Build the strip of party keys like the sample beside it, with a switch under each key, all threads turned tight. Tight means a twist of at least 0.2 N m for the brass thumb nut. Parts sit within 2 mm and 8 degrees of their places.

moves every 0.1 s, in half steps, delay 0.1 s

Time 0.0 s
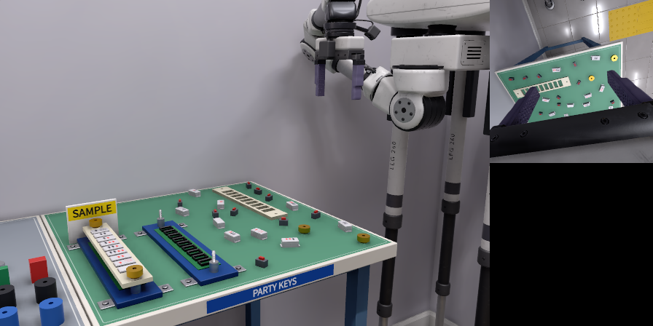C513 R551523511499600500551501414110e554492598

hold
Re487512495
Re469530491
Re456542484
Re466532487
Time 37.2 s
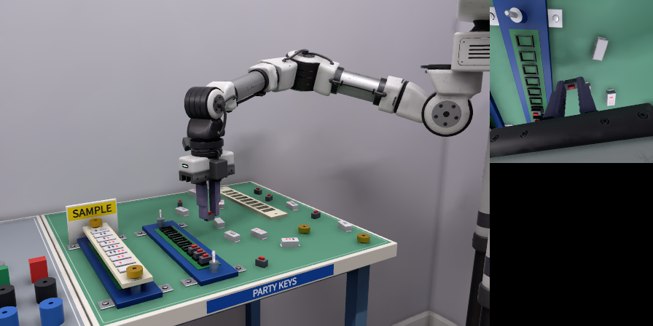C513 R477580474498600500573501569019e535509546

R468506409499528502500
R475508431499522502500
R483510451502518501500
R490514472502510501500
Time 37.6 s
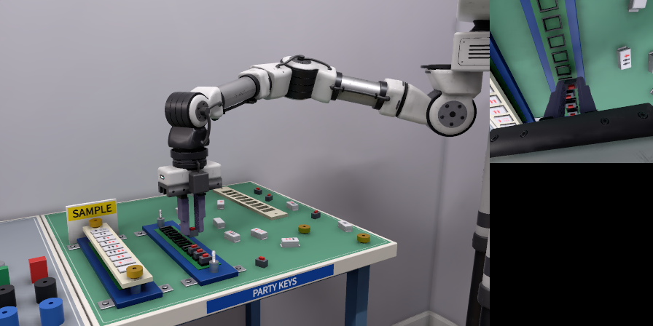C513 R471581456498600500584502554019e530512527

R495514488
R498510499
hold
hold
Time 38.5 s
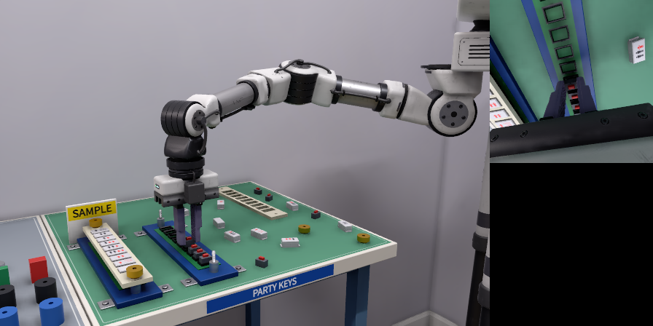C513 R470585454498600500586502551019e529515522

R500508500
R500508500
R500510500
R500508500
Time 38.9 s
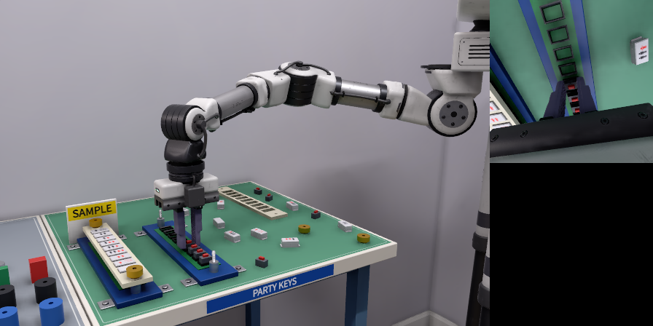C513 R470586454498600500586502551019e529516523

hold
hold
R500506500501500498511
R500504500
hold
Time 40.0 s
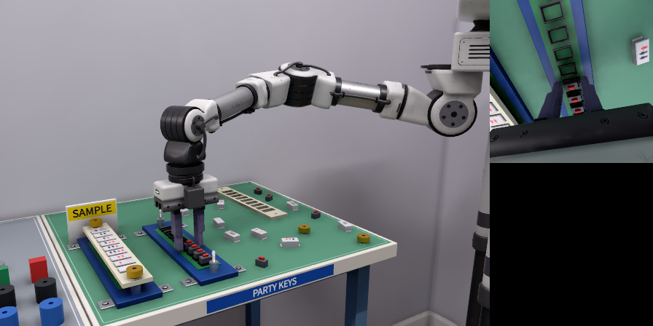C513 R470587454498600500586502551030e529516522

R500484500500498500500
R503470499500494500500
R513470496500476500500
R527482491500456500503
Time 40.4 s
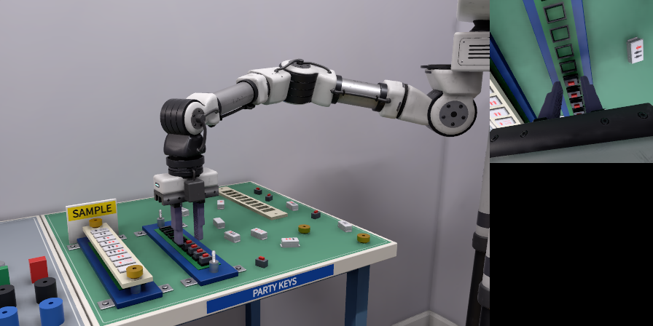C513 R470583454498600500584502554030e529515522

R538490488499438502500
R546494485497428501500
R550496481498424499500
R549498483498424499500
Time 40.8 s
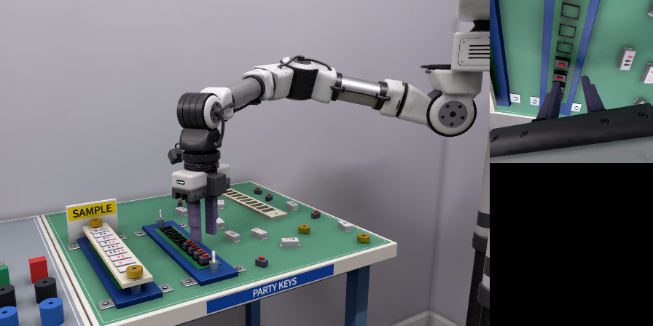C513 R479581451498600499552502586033e530513526

R549498483498424499500
R549498483498424499500
R549500483500424500500
R549500483500424500500
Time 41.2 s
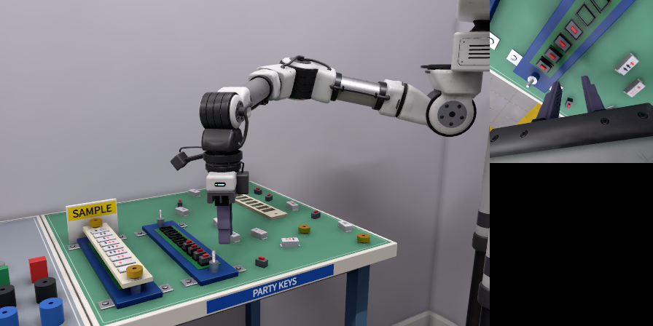C513 R489581447499600499499501600033e530513528

R549502483498422499500
R549504483498424499500
R543506486500432500500
R538510488500440500500
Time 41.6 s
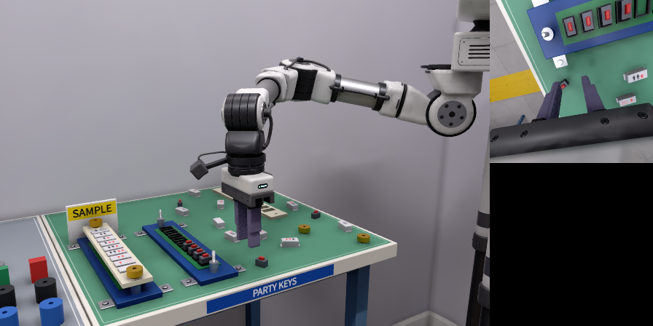C513 R500582443500600499447500585033e530514528

R528512490500452500500
R519512494500464500500
R511510497500478500500
R505508498500486500500
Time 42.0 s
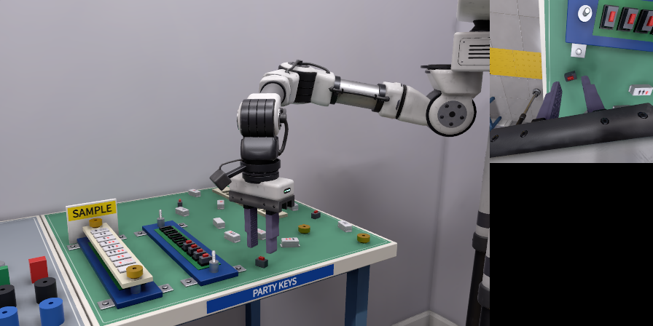C513 R505584441500600500423500563033e529516528

hold
hold
hold
R498502499
R496504498
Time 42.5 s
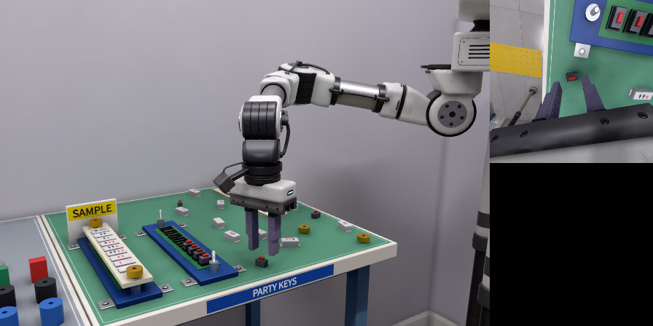C513 R505585441500600500420500560033e529516528

R495508497
R495512497
R496518498
R500520500
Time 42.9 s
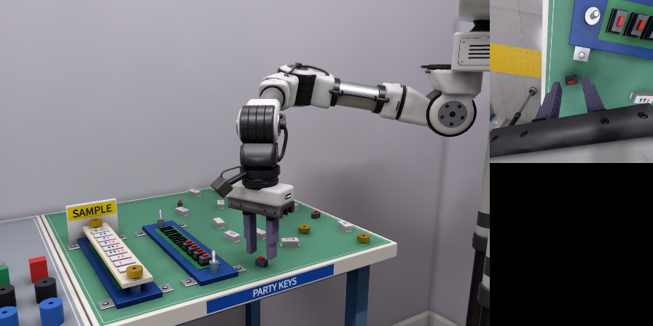C513 R504587441500600500420500560033e529517527

R500518500
R500512500
hold
hold
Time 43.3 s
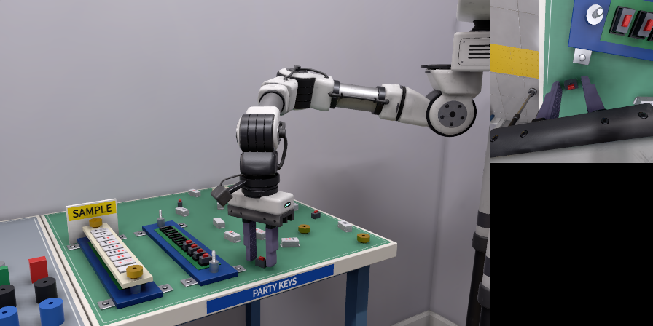C513 R504590441500600500420500560033e529519527

R500500500500500500492
hold
hold
R500500500500500500492
R500500500500500500492
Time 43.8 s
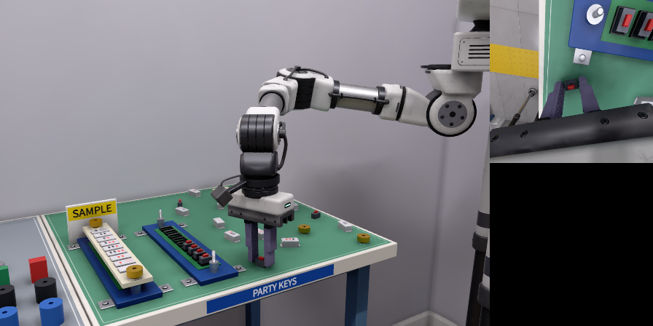C513 R504590441500600500420500560021e529519527

R500500500500500500492
hold
hold
R500500500500500500492
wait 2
R500484500500498500500
R497468501500494500500
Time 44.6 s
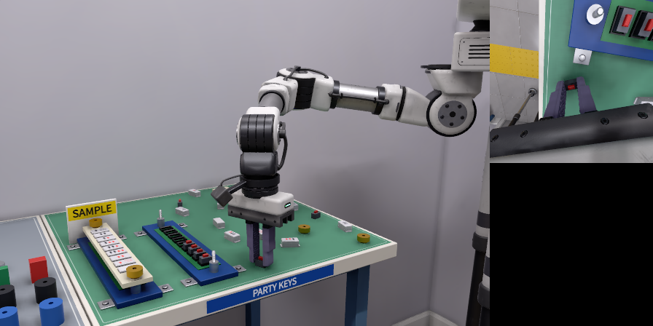C513 R504590441500600500420500560019e529519527

R485460508500480500500
R468462515500462500500
R446472526500448500500
R432484532498440499500
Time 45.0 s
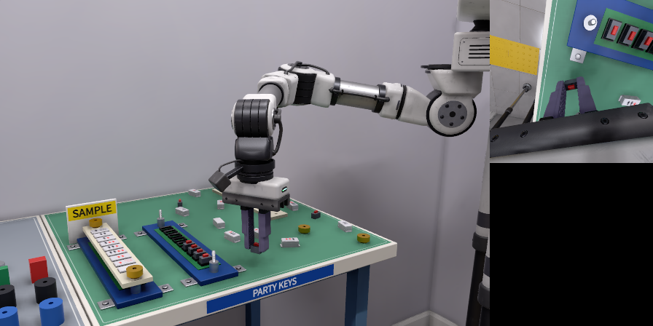C513 R501583442500600501412499548019e529516528

R424494538498436499500
R423500537499434502500
R423500537498432504500
R424502535498434504500
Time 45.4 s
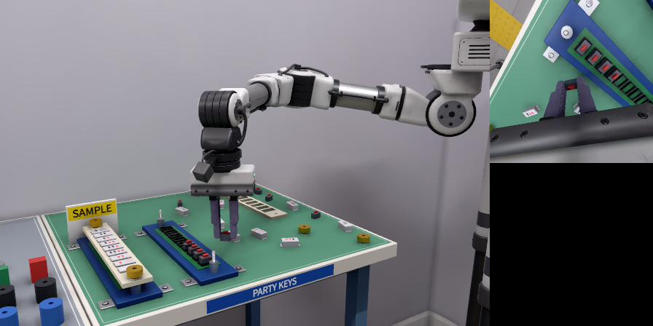C513 R486580450500600501400500505019e529519529

R430504531499440502500
R441506528499448502500
R455508522499458502500
R468510515499470502500
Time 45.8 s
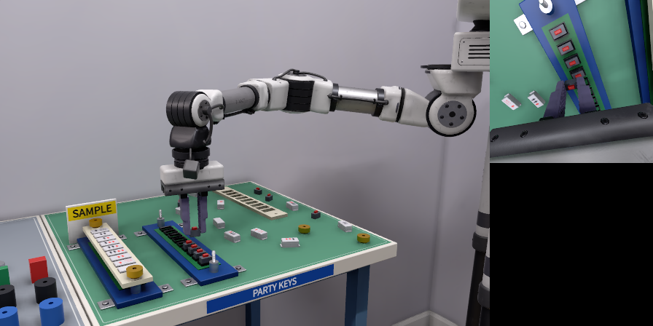C513 R472581457499600500407499463019e528522528

R483514507499482502500
R492514503
R497508501502498501500
R500502500
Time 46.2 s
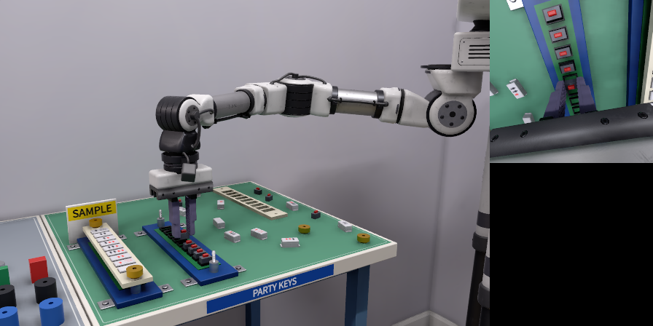C513 R467583459498600500414498449019e528524527

R501500498500500500500
hold
hold
R502504501
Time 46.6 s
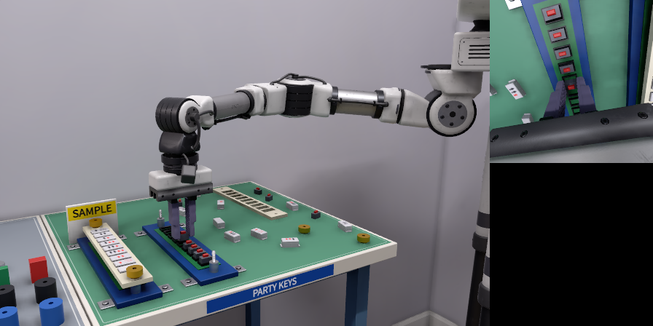C513 R467584459498600500414498449019e528524527

R502510501502500501500
R501512503
R500512500
R500510500
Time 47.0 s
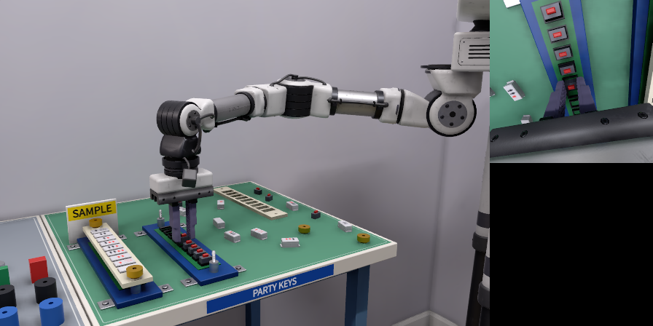C513 R467585459497600501414498449019e528524527

R500510500
R500512500
R499510502
hold
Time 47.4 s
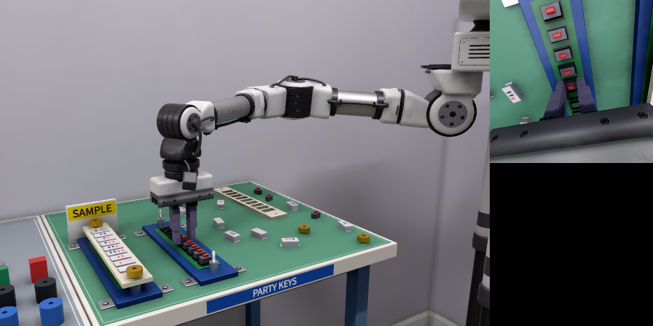C513 R467586459497600501414498449019e528525527

hold
R499506502500500500511
R499504502
hold
R500500500
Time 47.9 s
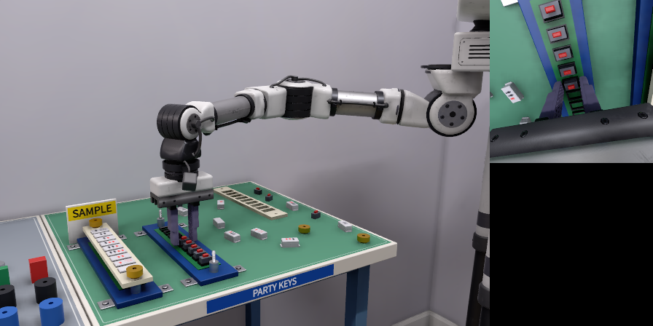C513 R467587459497600501414498449030e528525527

hold
hold
hold
hold
R499484502500498500500
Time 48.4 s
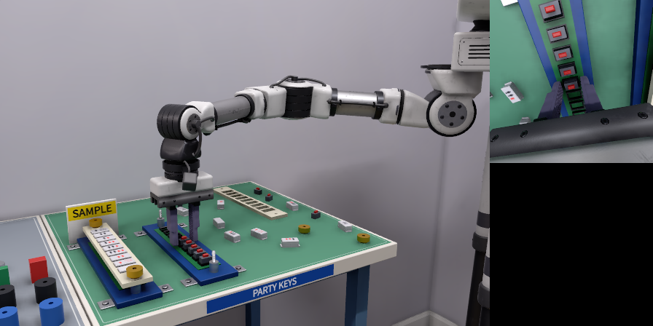C513 R467587459497600501414498449030e528525527

R498468508500494500500
R494468533498484499500
R490482563498470499503
R483492590498458499500
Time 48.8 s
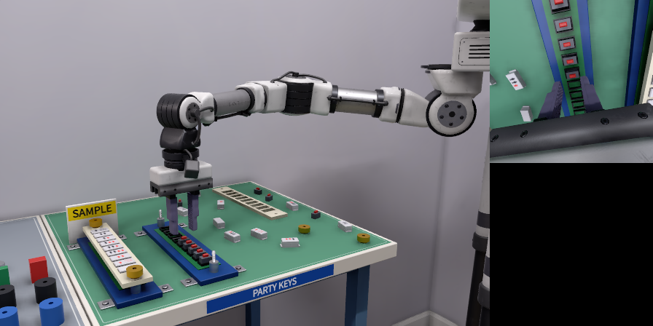C513 R467582463498600500418498442030e528523529

R480496604498450499500
R481498612498448499500
R481500612498448499500
R482500610500446500500
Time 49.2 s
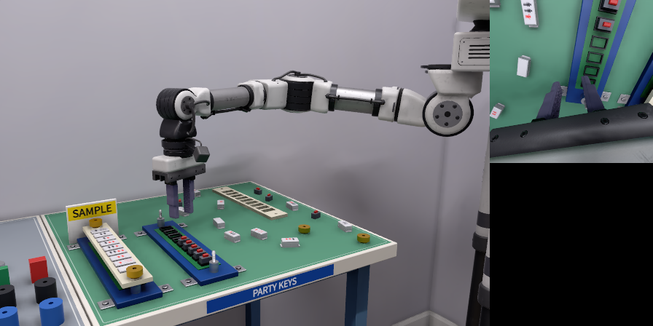C513 R463581485498600499443499418033e531523544

R480500609500446500500
R480500609500448500500
R483502608498448499500
R485504600500452500500
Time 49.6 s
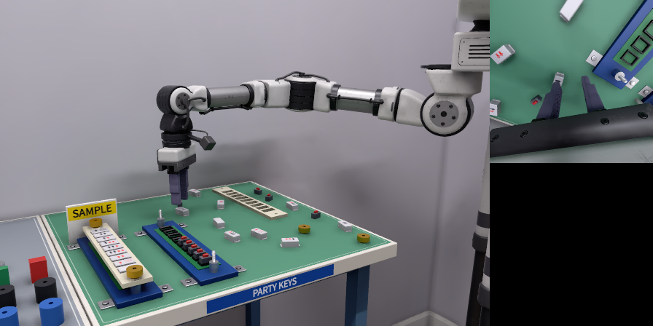C513 R459581508499600500478499402033e536524555

R485506587500458500500
R489508566500466500500
R491512547500476500500
R494514529500484500500
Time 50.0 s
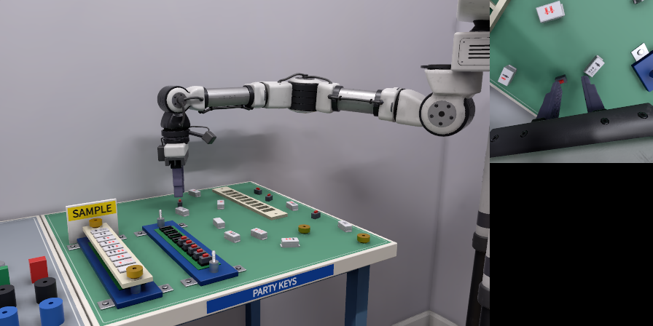C513 R457582525500600500506499400033e539525562

R497512514502490501500
R499506506
hold
R500500500
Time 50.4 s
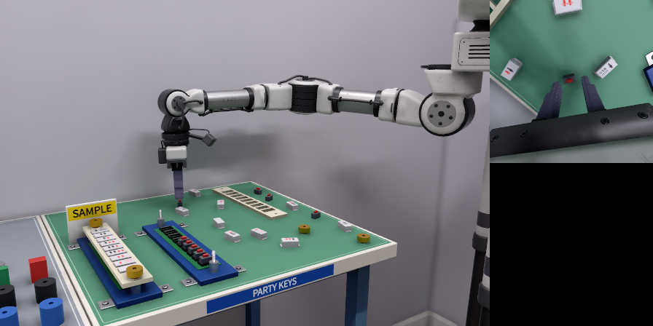C513 R456584528500600500513500401033e540526563

hold
R500502500
R501508503
R500514504
R500520504498498499500
R499522502
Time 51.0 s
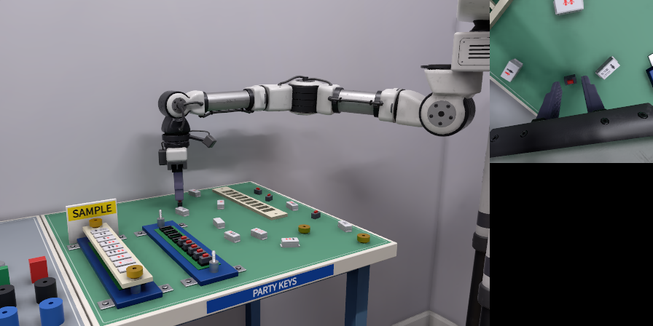C513 R456586529500600501512501401033e540527563

R499518502500500500500
R500510500
R500504500
hold
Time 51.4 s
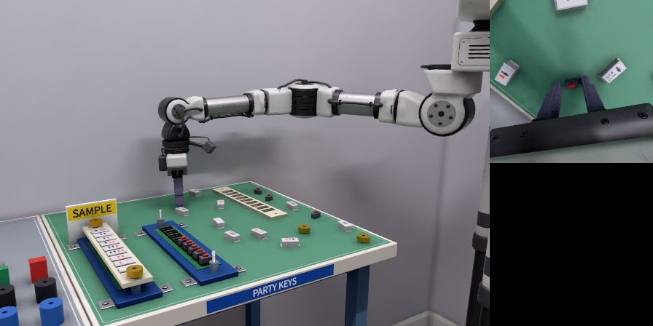C513 R456589529500600500513500401033e540529564

R500500500500500500492
hold
hold
hold
R500500500500500500492
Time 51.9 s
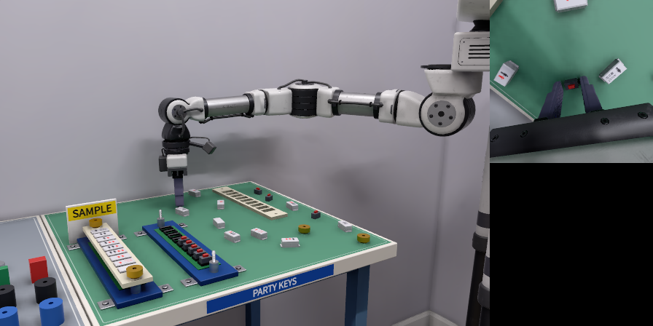C513 R456589529500600500513500401025e540529564

R500500500500500500492
R500500500500500500492
hold
hold
R500500500500500500492
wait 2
R500484500500502500500
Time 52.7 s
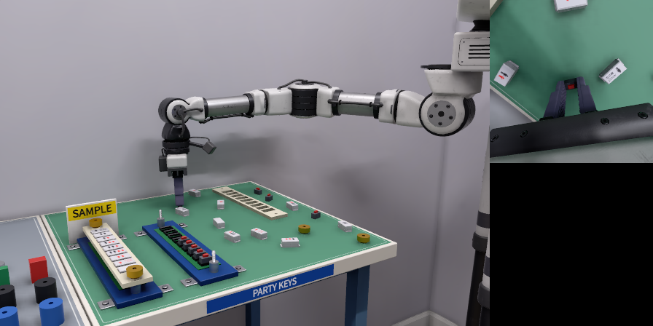C513 R456589529500600500513500401019e540529564

R500466496500506500500
R504456475500518500500
R506462449500530500500
R511474422500542500500
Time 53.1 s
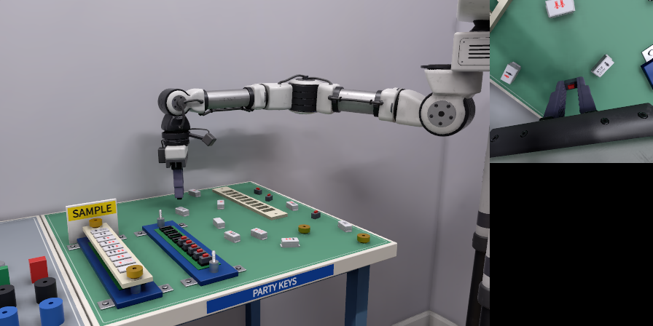C513 R456583526500600500504500400019e540526563

R514486402500550500500
R515494391501554498500
R514498390501554498500
R515500393502554501500
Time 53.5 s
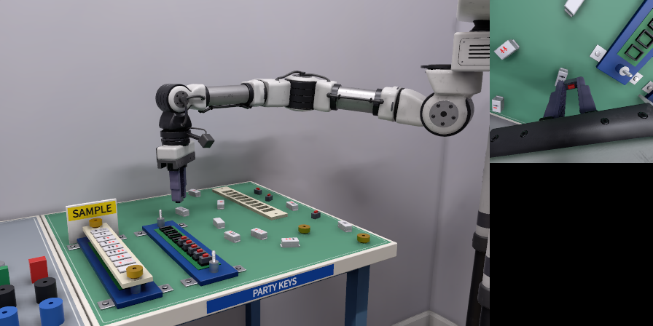C513 R459580505500600500469500405019e536523556

R515500393502554501500
R515500391500554500500
R515502393500552500500
R514504404502548501500
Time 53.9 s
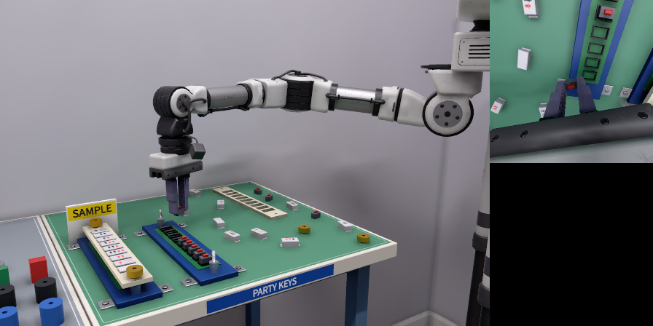C513 R462580482499600500435499424019e531522544

R512504416502542501500
R509506435502534501500
R506510454500526500500
R504514475499516502500
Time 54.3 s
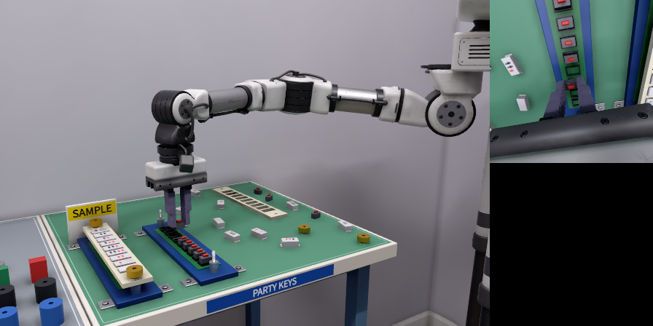C513 R464581466498600501416499445019e529522531

R501514489
hold
R500502500
hold
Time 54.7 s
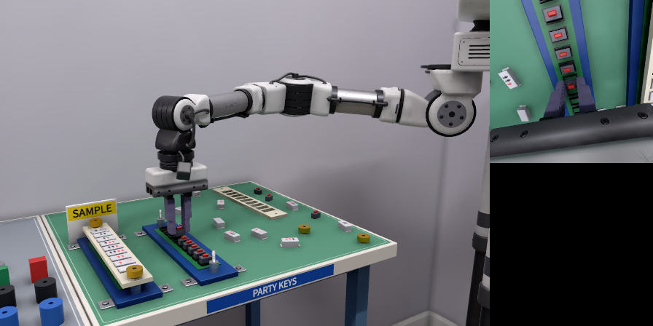C513 R464583464497600501414498449019e528523529

hold
R499506502
R499510502501500498500
R499512502
R500510500
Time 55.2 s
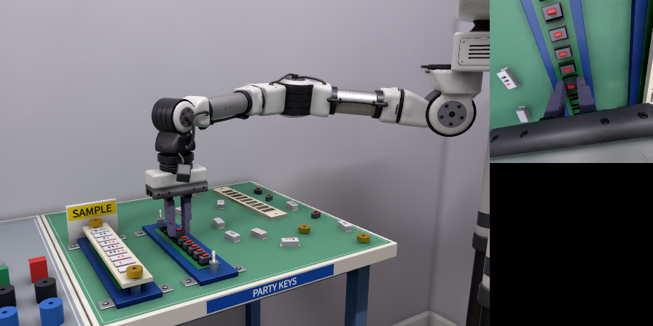C513 R464585464498600501414499449019e528524529

R502508501
R502506501
R500508500
R500508500
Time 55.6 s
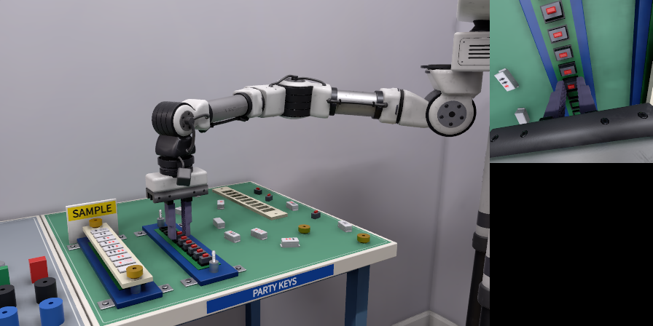C513 R464586464498600501414499449019e528525529

hold
R500506500
hold
hold
R500504500500500500511
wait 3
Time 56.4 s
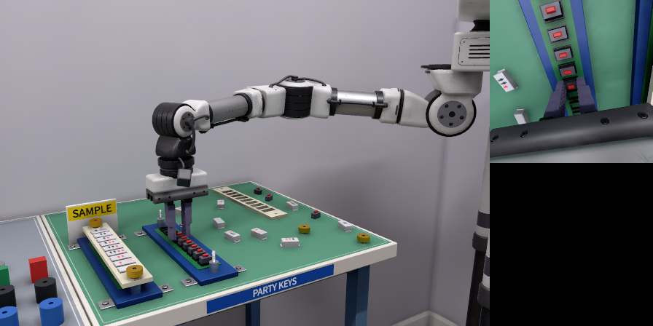C513 R464586464497600501414498449019e528525529

R500500500
hold
R500498500
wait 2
R502484501
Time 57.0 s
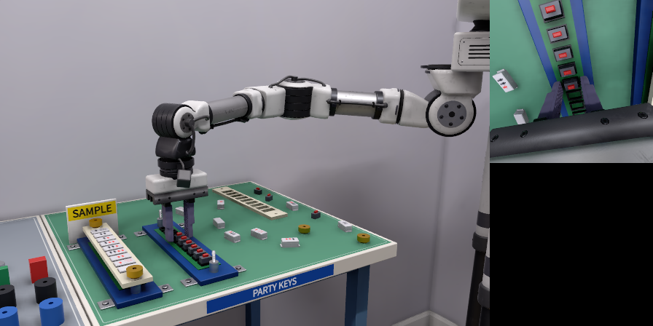C513 R464587464498600501414498449030e528525529

R507468504
R529468517500498500500
R557478534500494500503
R581488548500492500500
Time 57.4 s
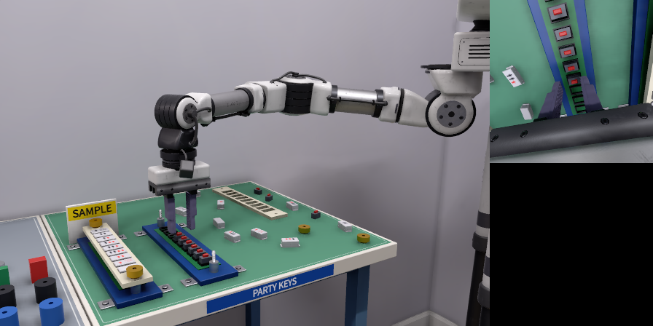C513 R467582465498600501414498449030e529522532

R598492555498492499500
R604496556499492497500
R605498558501490498500
R605498558501490498500
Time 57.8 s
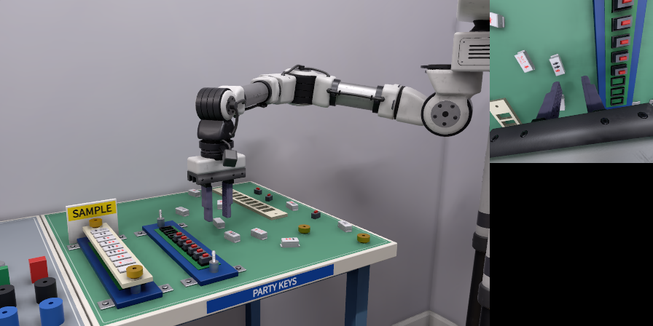C513 R486581476498600500417498444033e535519553

R605498558499490497500
R605498558499490497500
R605498558499490497500
R605498558501492498500
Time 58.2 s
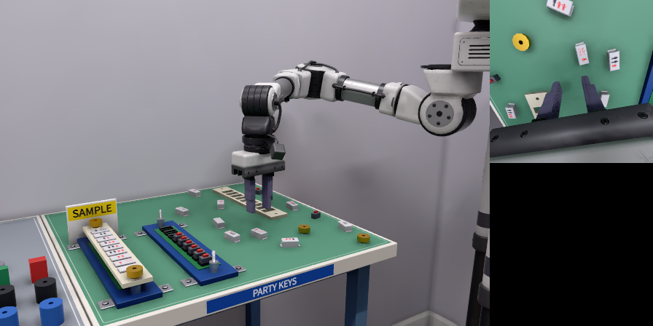C513 R507581488498600500422499438033e546516570

R603500557501492498500
R593504550500492500500e563504561
R581508544499492497500
R561514534499494497500
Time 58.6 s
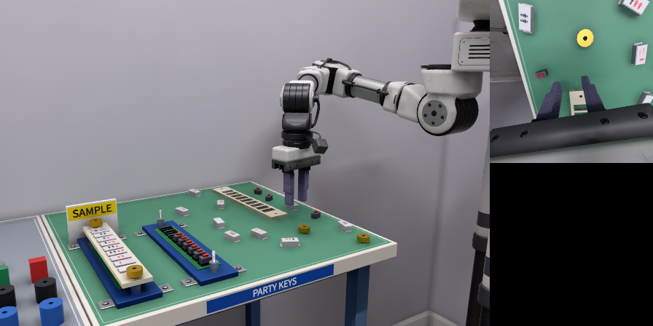C513 R529581499499600500426499433033e559515585

R544518525501496498500
R525520513
R511516505500498500500
R504510502
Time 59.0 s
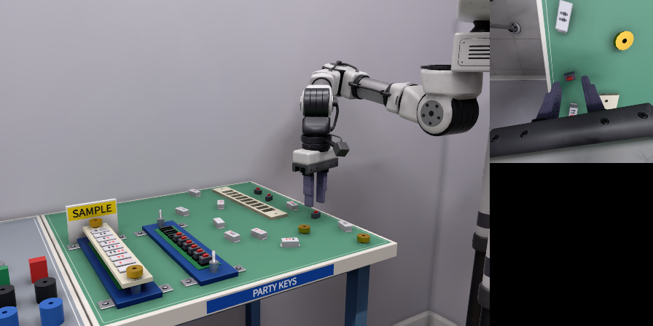C513 R539585505500600500428500431033e566517591

hold
hold
hold
R498506499
R498514499
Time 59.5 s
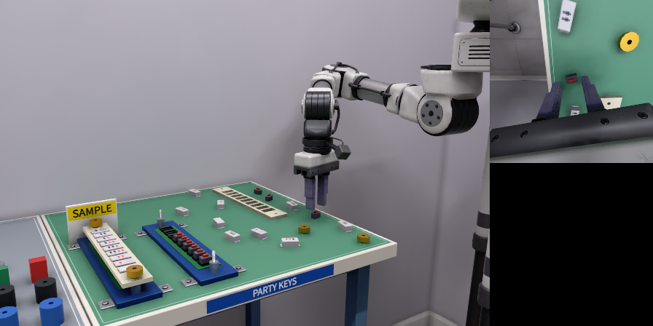C513 R539586505500600500428500430033e566518591

R501520498
R501522498
R501516498
R500510500
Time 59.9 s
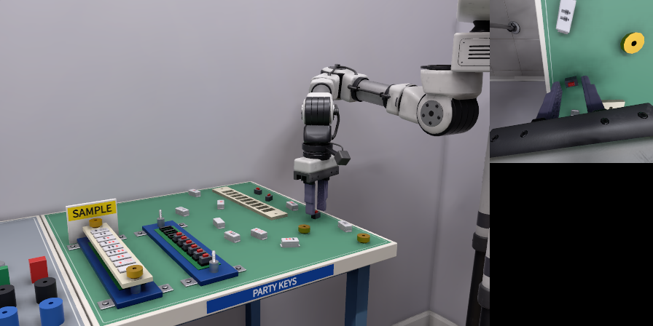C513 R539590505500600500428500430033e566519591

hold
R500502500
R500500500500500500492
hold
hold
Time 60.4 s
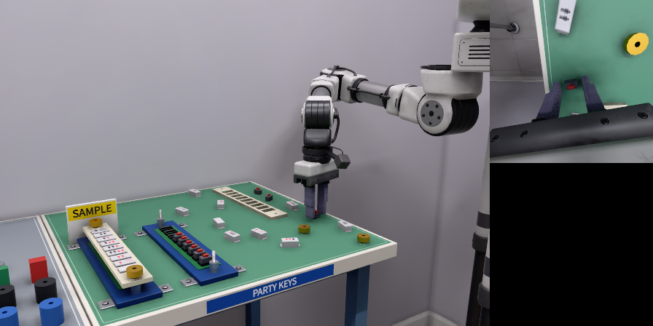C513 R539591505500600500428500430033e565520591

hold
hold
R500500500500500500492
hold
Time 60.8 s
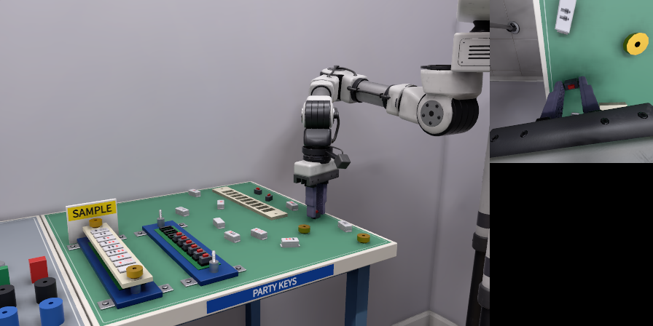C513 R539591505500600500428500430019e565520591

R500500500500500500492
hold
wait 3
R498482499
R494464499500502500500
